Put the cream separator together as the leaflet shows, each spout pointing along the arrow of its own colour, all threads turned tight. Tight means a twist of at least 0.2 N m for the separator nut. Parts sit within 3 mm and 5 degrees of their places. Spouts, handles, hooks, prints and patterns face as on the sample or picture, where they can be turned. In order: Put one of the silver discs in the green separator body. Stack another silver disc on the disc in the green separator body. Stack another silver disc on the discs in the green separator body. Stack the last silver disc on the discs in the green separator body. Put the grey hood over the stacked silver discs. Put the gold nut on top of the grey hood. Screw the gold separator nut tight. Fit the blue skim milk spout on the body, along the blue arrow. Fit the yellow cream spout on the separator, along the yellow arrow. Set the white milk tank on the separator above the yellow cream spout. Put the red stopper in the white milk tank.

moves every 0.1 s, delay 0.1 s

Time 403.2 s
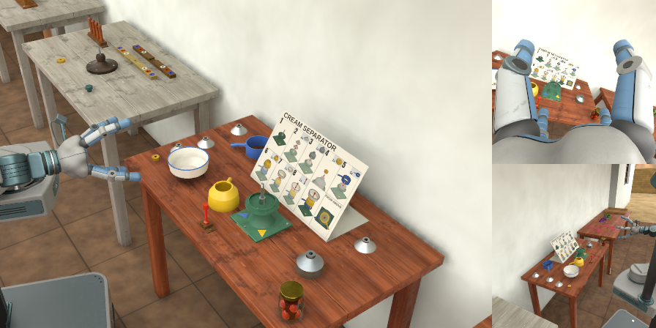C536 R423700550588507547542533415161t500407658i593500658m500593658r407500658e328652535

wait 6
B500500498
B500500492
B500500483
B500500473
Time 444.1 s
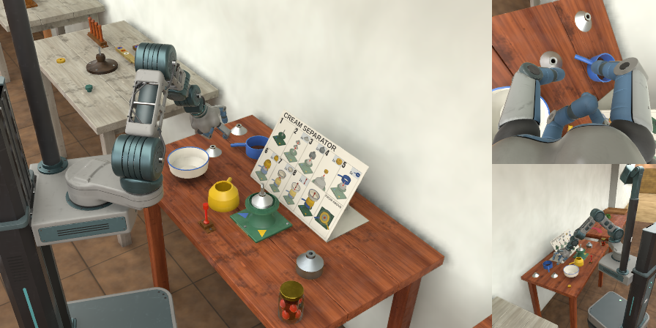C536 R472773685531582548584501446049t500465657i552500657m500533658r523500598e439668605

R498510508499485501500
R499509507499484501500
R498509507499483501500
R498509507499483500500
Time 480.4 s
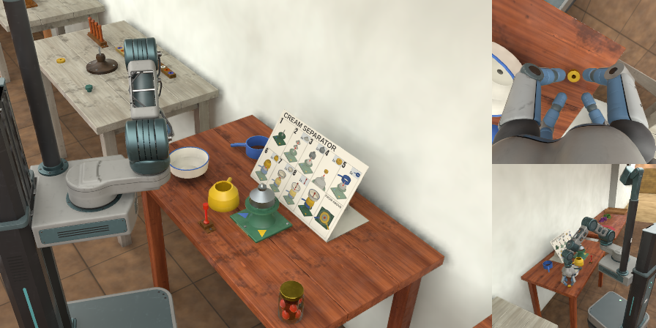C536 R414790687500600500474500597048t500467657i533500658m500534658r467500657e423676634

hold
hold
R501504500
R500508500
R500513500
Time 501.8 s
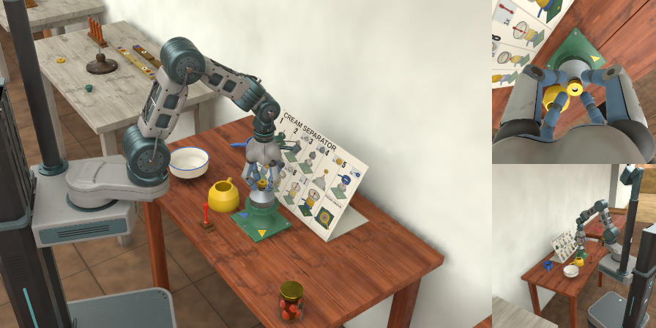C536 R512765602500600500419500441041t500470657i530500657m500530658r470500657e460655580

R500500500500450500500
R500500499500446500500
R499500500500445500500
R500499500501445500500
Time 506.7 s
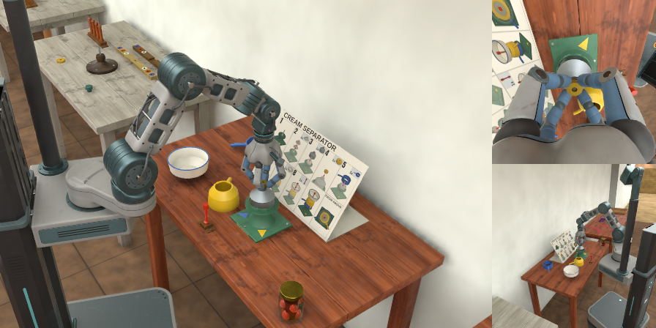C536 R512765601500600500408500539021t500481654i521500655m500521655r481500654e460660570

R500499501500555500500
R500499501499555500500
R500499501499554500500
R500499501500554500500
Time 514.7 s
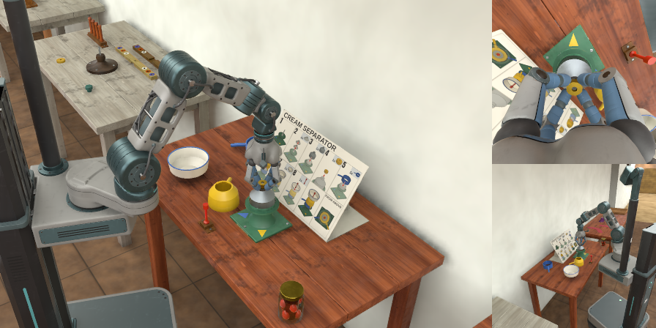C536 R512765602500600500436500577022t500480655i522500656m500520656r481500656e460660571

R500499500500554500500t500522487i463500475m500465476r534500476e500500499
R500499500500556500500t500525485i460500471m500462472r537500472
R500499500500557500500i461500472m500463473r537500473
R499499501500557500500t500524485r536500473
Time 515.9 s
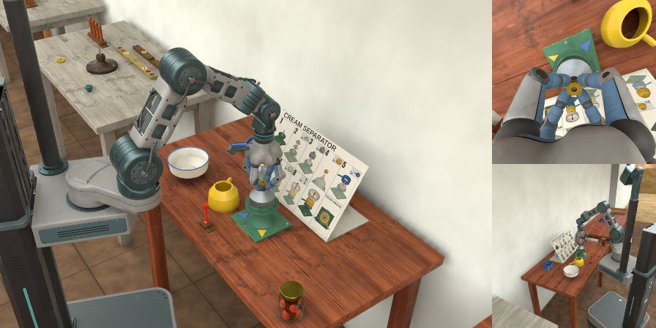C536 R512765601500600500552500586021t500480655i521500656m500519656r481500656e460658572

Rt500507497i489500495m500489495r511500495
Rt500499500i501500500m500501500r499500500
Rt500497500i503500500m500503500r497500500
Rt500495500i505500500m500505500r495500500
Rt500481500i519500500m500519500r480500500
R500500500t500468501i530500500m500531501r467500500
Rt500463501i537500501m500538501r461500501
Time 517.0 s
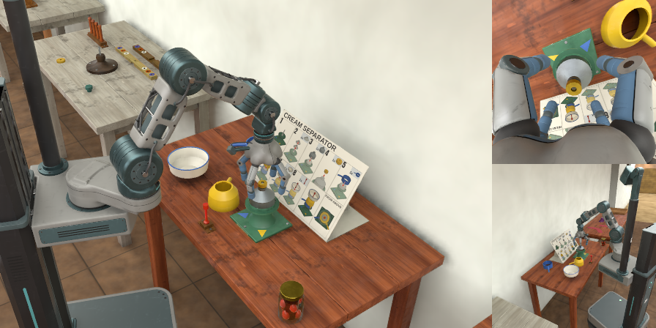C536 R512765601500600500551500586112t500434658i565500658m500564658r435500658e460658573

R500499500m500502500
R500495500
R500490500
R499486500
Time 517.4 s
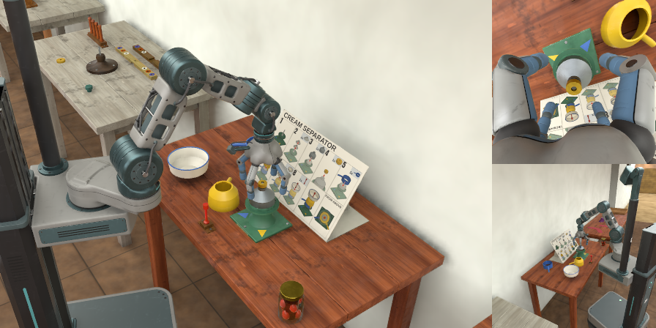C536 R512765601500600500551500586117t500432658i568500658m500568658r432500658e460658572

R500482502
R500476508500499500500
R500471515
R499470524500497500500
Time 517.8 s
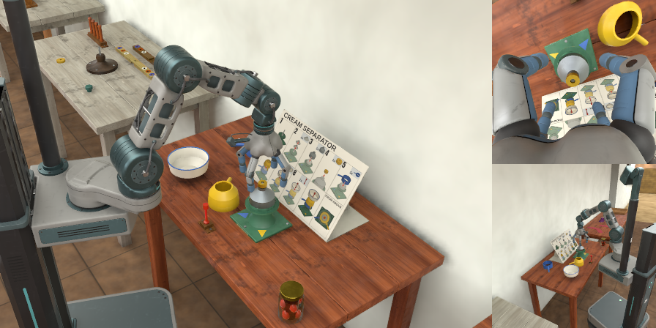C536 R511757603500600500551500586117t500432658i568500658m500568658r432500658e457656571

R499472531500495500500
R499475537500493500500
R500478539500491500500
R500481540500490500500
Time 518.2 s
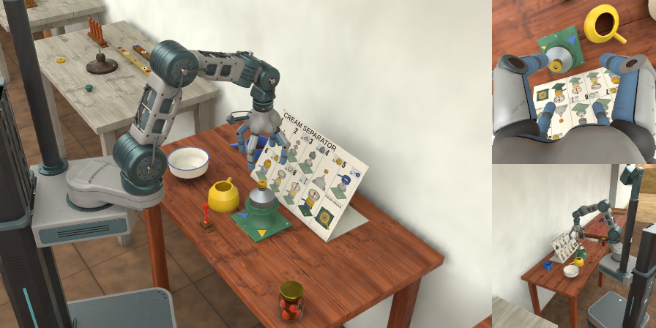C536 R511745615500600500545500589117t500432658i568500657m500568658r432500658e455655576

R499484541500489500500
R498487543500487500500
R499489544500487500500
R500491544500488500500
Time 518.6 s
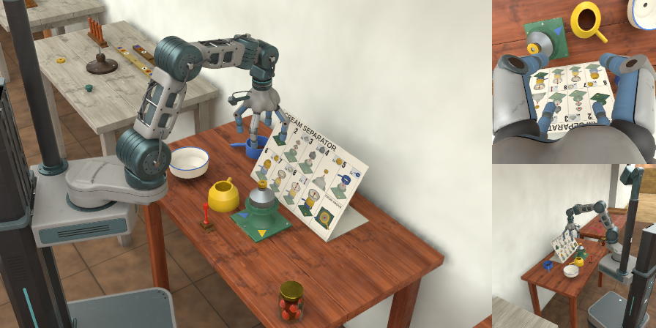C536 R510738633500600500529500596117t500432658i568500657m500568658r432500658e457656587

R499493544500488500500
R499495544500487500500
R499498545500487500500
R499501545500488500500e508518533
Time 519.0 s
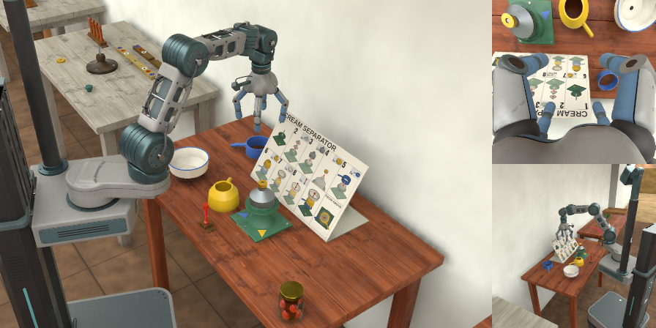C536 R510734651500600500511500599117t500432658i568500657m500568658r432500658e460660600

R499503544501488500500
R499506543501487500500
R499509543500487499500
R499514543500488499500
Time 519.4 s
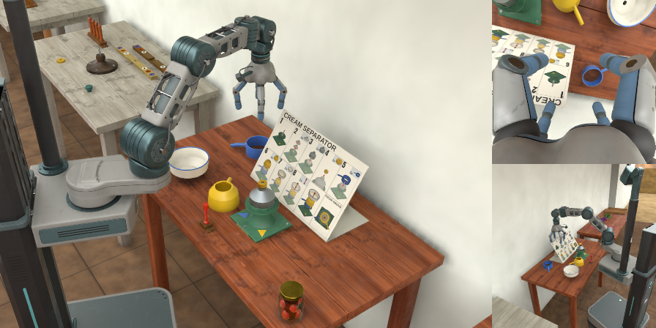C536 R509735670499600500493500600117t500432658i568500657m500568658r432500658e463668615

R499518541501488500500
R500523538501488500500
R500527535500488499500
R499532531500487499500
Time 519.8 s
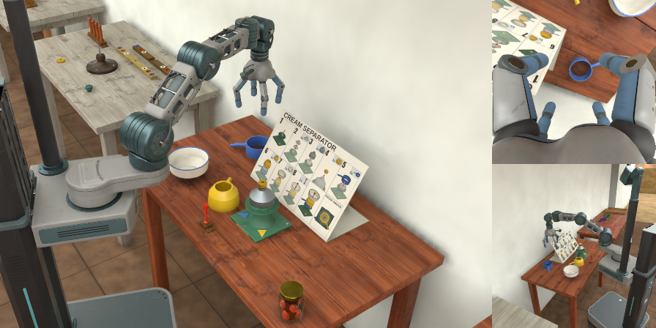C536 R508743687499600500474500597117t500432658i568500657m500568658r432500658e465679630

R499536525501487499500
R501539518501489500500
R501541514501490500500
R500544509501491499500
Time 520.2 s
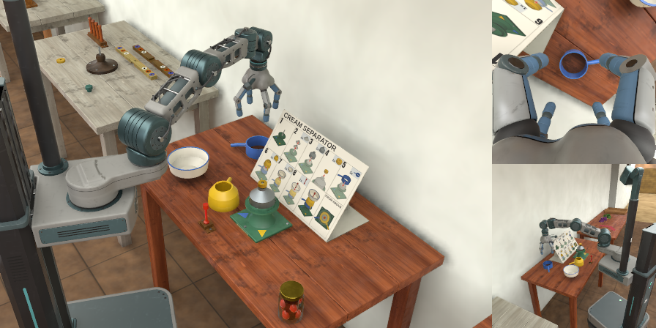C536 R508758698499600499457500590117t500432658i568500657m500568658r432500658e465690641

R500544504500493499500
R500540501500496500500
R500536501500498500500
R500526500
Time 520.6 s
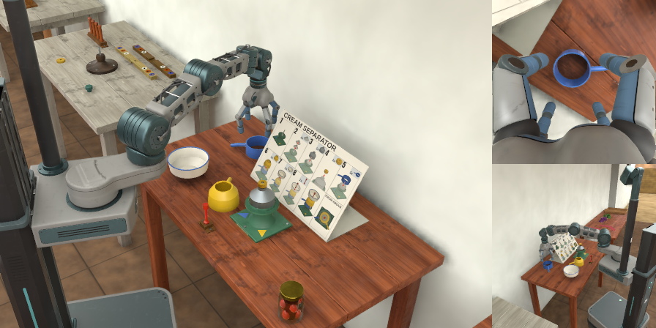C536 R508776701500600499448500585117t500432658i568500657m500568658r432500658e466699644

R500516499
R500507500501500499500
R500502500
hold
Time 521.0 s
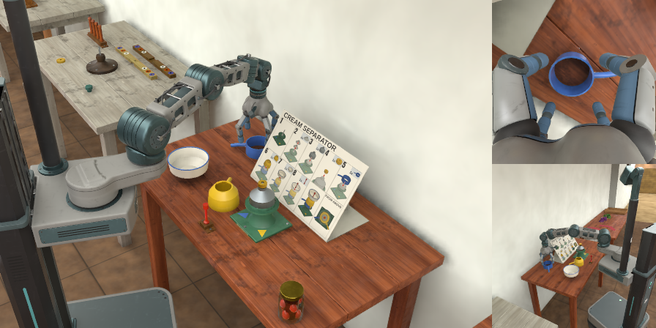C536 R508784701500600500447500585117t500432658i568500657m500568658r432500658e466702644

hold
R501504500
R501510499
R501517500
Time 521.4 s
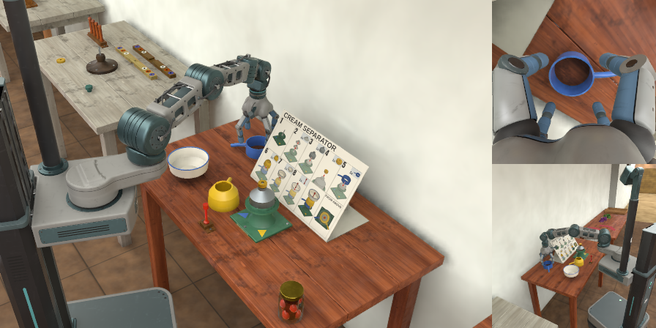C536 R508785701500600500447500585117t500432658i568500657m500568658r432500658e466702644

R501520500e502516502
R501519500
R500516499
R500512500
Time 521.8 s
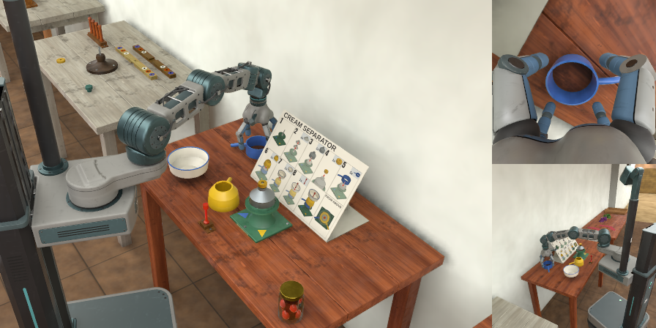C536 R508792701500600500447500585117t500432658i568500657m500568658r432500658e467708645

R500509500
R500505500
hold
R500500500
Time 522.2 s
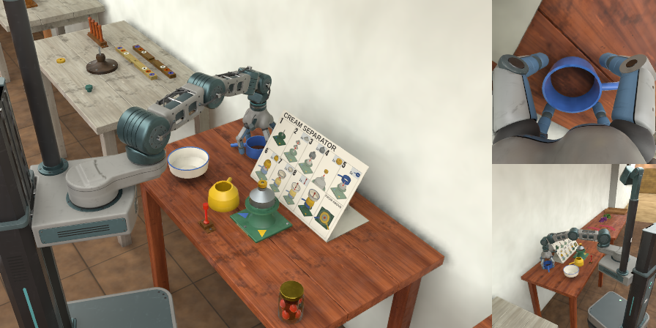C536 R508796701500600500447500585117t500432658i568500657m500568658r432500658e467710645

hold
hold
R501500500500501501500
R502499500
hold
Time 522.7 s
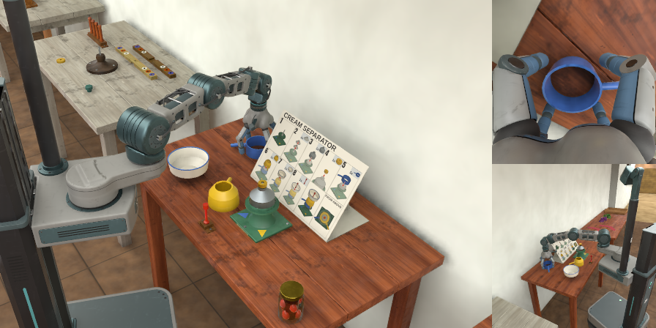C536 R509796701500600500448500585117t500432658i568500657m500568658r432500658e467711646

R501500500
hold
R500500500
Rt500506500i494500500m500495500r505500500
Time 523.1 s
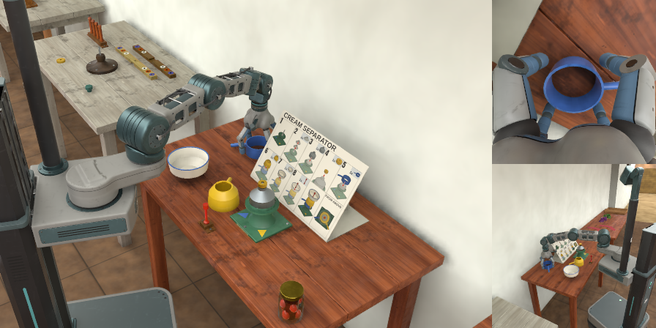C536 R509796701499600500448500585117t500432658i568500657m500568658r432500658e467711646

Rt500512500i488500500m500489500r511500500
Rt500512500i488500500
Rt500505500i495500500m500490500r510500500
Rt500504500i495500500m500496500r504500500
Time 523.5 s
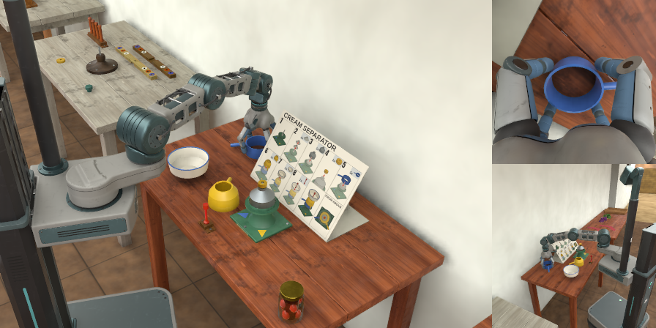C536 R509796701500600500448500585097t500443658i558500658m500559658r441500658e467711646

Rt500501500i498500500m500499500r501500500
Rt500511499i484500498m500486498r514500498
Rt500519496i472500494m500472494r528500494
Rt500522495i467500492m500467492r533500492
Rt500517497i474500495m500474495r525500495
Rt500512499i481500497m500481497r519500497
Rt500508499i486500498m500486498r513500498
Rt500506500i490500499m500490499r509500499
R500499500t500504499i492500499m500492499r507500499
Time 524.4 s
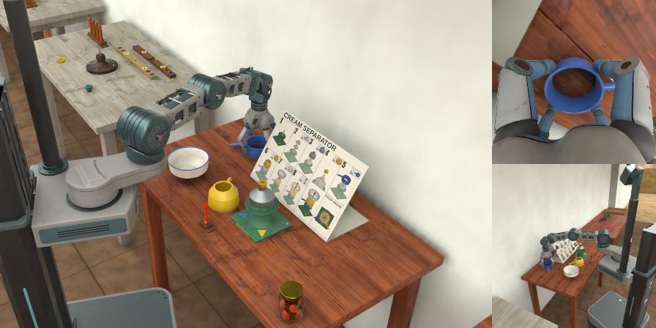C536 R509796701500600500448500585091t500446657i555500657m500556658r445500658e467711646

R500495500i493501499m500493499
R500490500t500505499i492501499m500491499r508501499
R500481500t500507500i489501499m499488499r511501499
R500473500t500508499i487501498m499486498r513501498
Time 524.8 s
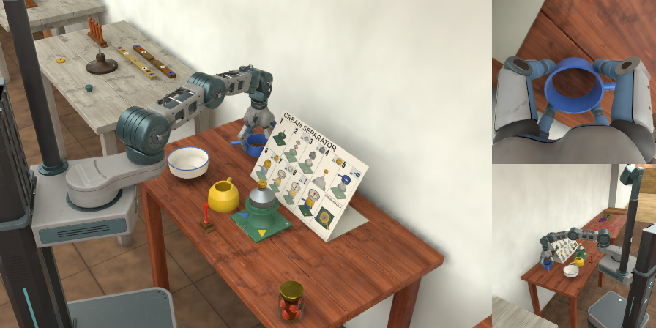C536 R509794701500600500448500585092t500445657i555500657m500556658r444500657e467710645

R500465499i487501498r513501498
R500459499i488501498m499487498r512501498
R500456500i489501499m499489499r511501499
R499456500t500506500i489501499m499489499r510501499
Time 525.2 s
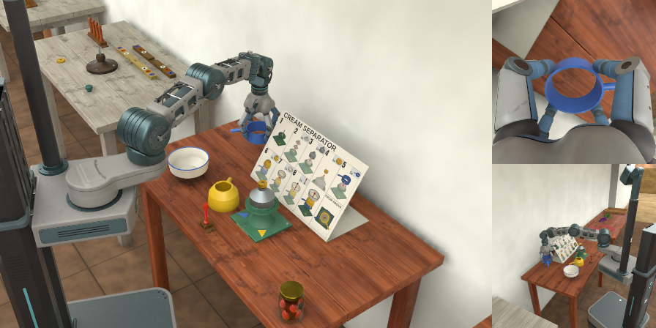C536 R509778701500600500448500585091t500446657i555500657m500556658r445500657e467702644

R500457496i490501499m499490499r509501499
R501457492499501500500i490501499m499489499r510501499e498483493
R501460485i490501499m499489499r510501499e499480487
R500463480500501501500i490501499m499489499r510501499e501475480
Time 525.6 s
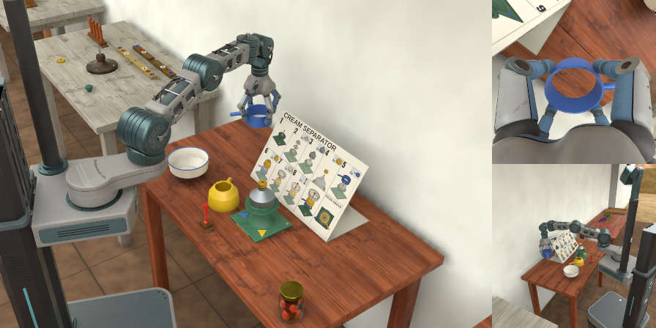C536 R509760699500600500449500586092t500445657i555500657m500556658r445500657e466693642

R500467472500502501500i490501499m499489499r510501499e501472472
R500472466i490501499m499489499r510501499
R500478462500501500500i490501499m499489499r510501499
R500482460500501500500i490501499m499489499r510501499
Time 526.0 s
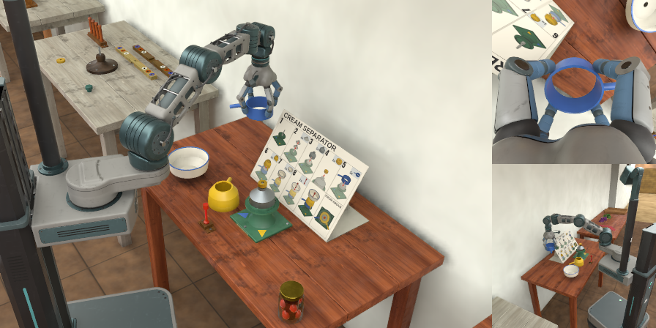C536 R509747687500600500450500587092t500445657i555500657m500556658r445500657e466681631

R500486458i490502499m499489499r510502499
R500490457499501501500i490502499m499489499r510502499
R501493457499502501500i490502499m499489499r510502499
R501495457i490502499m499489499r510502499
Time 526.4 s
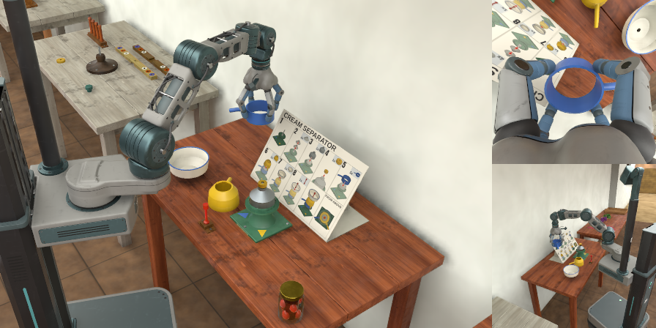C536 R510741669500600500452500588092t500445657i555500657m500556658r445500657e464671615

R500498456500501501500i490502499m499489499r510502499
R500500456500501501500i490502499m499489499r510502499
R501502456500502500500i490502499m499489499r510502499
R500504457i490502499m499489499r510502499
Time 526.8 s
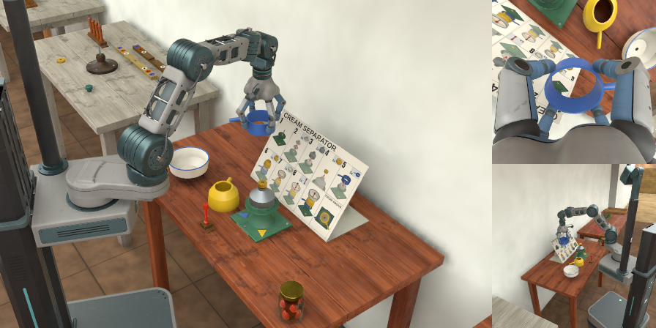C536 R510741650500600500454500589092t500445657i555500657m500556658r445500657e462664600

R500505457t500506499i490502499m499489499r510502499
R501507457499501501500i490502499m499489499r510502499
R501509457499502501500i490502499m499489499r510502499e495497472
R500511458i490502499m498489499r510502499
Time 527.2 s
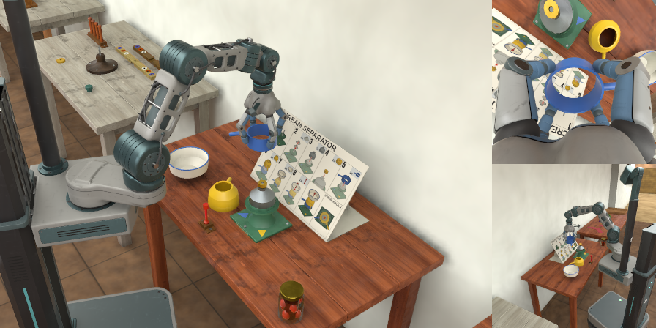C536 R511744632499600500455500589092t500445657i555500657m500556658r445500657e459659587

R500512458500501500500i490502499m498488499r511502499
R500515460500501500500i490502499m498488499r511502499
R500518461500501500500i490502499m498488499r511502499
R500520463500501500500i490502499m498488499r511502499
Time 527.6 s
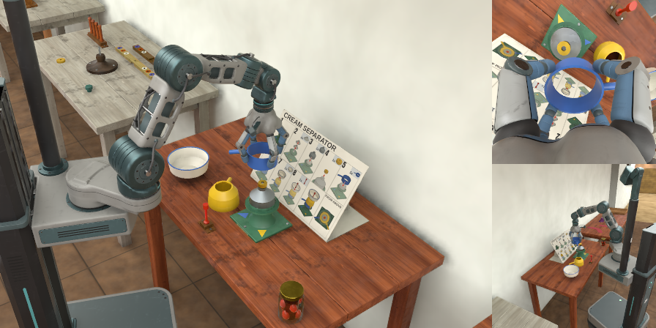C536 R511750614499600500457500590092t500445657i555500657m500556658r445500657e457658576

R500523469i490502499m498488499r511502499
R500525476i490502499m498488499r511502499
R500520486i490502499m498488499r511502499
R500513494i490502499m498488499r511502499
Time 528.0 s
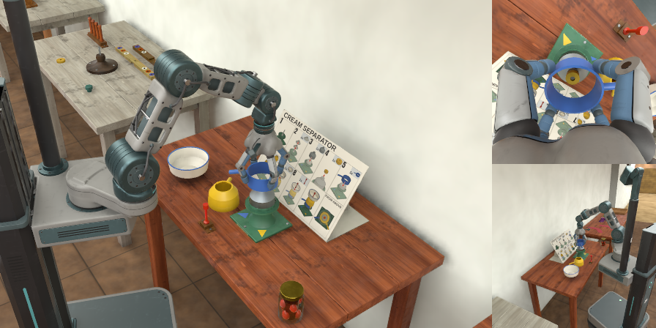C536 R511759602499600500457500590092t500445657i555500657m500556658r445500657e458658570

R500507499i490502499m498488499r511502499
Ri490502499m498488499r511502499
Ri490502499m498488499r511502499
R500499500i490502499m498488498r511502499
R500500500i490502499m498488498r511502499
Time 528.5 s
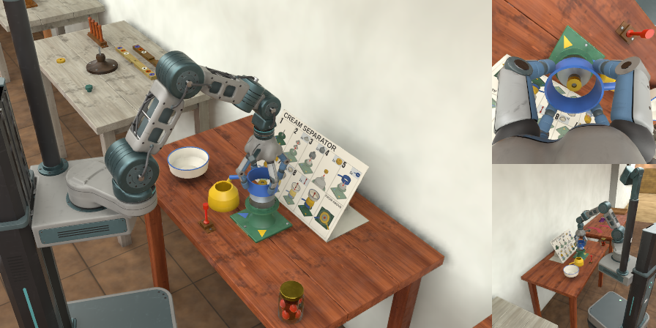C536 R511762601499600500457500590092t500445657i555500657m500556658r445500657e459659570

R500503500500501500500i490502499m498488498r511502499
R500508499i490502499m498488499r511502499
R500515499500501501500i490502499m498488499r511502499
R500520499500501501500i490502499m498488499r511502499
